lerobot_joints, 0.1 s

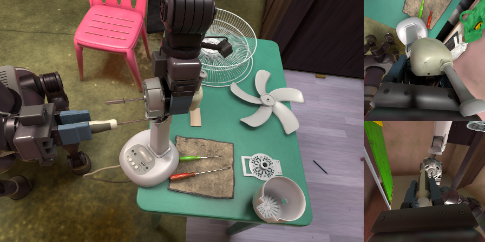R joints 103 6 -110 80 -57 -36 -36, 524 333 1037, 21 98 -5, -93 19 -31, 25. L joints 64 102 -72 103 107 -58 91, 531 518 1053, 20 -15 -97, 96 -18 22, 74. Torso joints 248. Camera 788 368 1447, -42 30 -86, 43 90 10
{"right_j1.pos": 103.0, "right_j2.pos": 5.6, "right_j3.pos": -110.2, "right_j4.pos": 80.3, "right_j5.pos": -56.9, "right_j6.pos": -36.0, "right_j7.pos": -35.7, "right_grip.pos": 27, "left_j1.pos": 63.8, "left_j2.pos": 102.3, "left_j3.pos": -71.7, "left_j4.pos": 103.0, "left_j5.pos": 106.8, "left_j6.pos": -58.4, "left_j7.pos": 91.5, "left_grip.pos": 79, "t1.pos": 247.6}

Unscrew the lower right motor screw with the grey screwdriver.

{"right_j1.pos": 108.7, "right_j2.pos": 2.5, "right_j3.pos": -116.8, "right_j4.pos": 79.7, "right_j5.pos": -54.6, "right_j6.pos": -42.2, "right_j7.pos": -54.4, "right_grip.pos": 0, "left_j1.pos": 64.0, "left_j2.pos": 102.4, "left_j3.pos": -71.4, "left_j4.pos": 103.1, "left_j5.pos": 108.8, "left_j6.pos": -58.9, "left_j7.pos": 90.2, "left_grip.pos": 69, "t1.pos": 246.3}
